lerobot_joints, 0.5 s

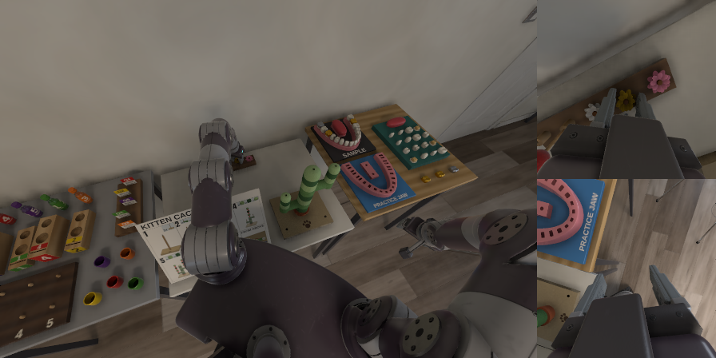R joints 22 -9 70 93 -55 -1 53, 410 -325 218, 40 -15 -90, -34 -94 1, 78. L joints 31 79 6 55 9 29 -31, 549 461 49, 20 3 -98, 12 -99 -1, 37. Torso joints 745. Base. Head 25 57. Camera 7 31 888, 50 23 -84, 42 -91 0
{"right_j1.pos": 21.8, "right_j2.pos": -8.8, "right_j3.pos": 70.2, "right_j4.pos": 93.4, "right_j5.pos": -55.3, "right_j6.pos": -0.6, "right_j7.pos": 53.5, "right_grip.pos": 83, "left_j1.pos": 30.9, "left_j2.pos": 79.5, "left_j3.pos": 6.1, "left_j4.pos": 54.5, "left_j5.pos": 8.8, "left_j6.pos": 29.4, "left_j7.pos": -31.2, "left_grip.pos": 40, "t1.pos": 745.2, "forward.pos": 0.0, "left.pos": 0.0, "turn_left.pos": 0.0, "pan.pos": 24.6, "tilt.pos": 56.7}

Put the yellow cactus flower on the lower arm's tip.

{"right_j1.pos": 21.8, "right_j2.pos": -8.8, "right_j3.pos": 70.2, "right_j4.pos": 93.4, "right_j5.pos": -55.3, "right_j6.pos": -0.6, "right_j7.pos": 53.5, "right_grip.pos": 83, "left_j1.pos": 26.2, "left_j2.pos": 54.0, "left_j3.pos": 15.7, "left_j4.pos": 81.0, "left_j5.pos": 10.8, "left_j6.pos": 18.7, "left_j7.pos": -29.2, "left_grip.pos": 36, "t1.pos": 745.2, "forward.pos": 0.0, "left.pos": 0.0, "turn_left.pos": 0.0, "pan.pos": 24.6, "tilt.pos": 56.7}
